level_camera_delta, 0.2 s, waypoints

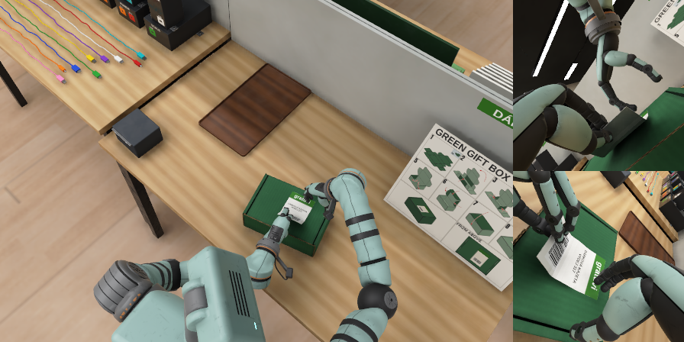R 166 1241 641, 10 99 -11, -68 15 72, 56, tips 13 5 104, 18 74 105, 3 74 105. L 82 1239 603, 31 64 70, -25 77 -59, 0, tips 12 -34 103, 17 -41 105, 3 -43 105. Base. Camera 1356, -1 85 52, 100 1 0

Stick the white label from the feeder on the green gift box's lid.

R476523510500500500501t500500500i500500500m500500500 L498510497500500500500t502485494i500512495m501504498 B500500500
